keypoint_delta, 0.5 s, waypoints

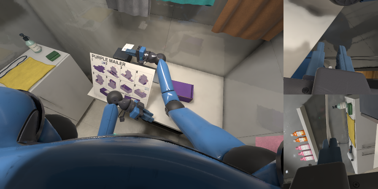R -93 472 583, -92 4 38, 4 100 -1, 0. L 49 565 161, 80 53 -26, 3 -48 -87, 24. Base. Camera 644, 0 88 47, 100 0 0

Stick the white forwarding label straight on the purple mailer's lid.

R507499500501491497499491497 L499500500 B500500500
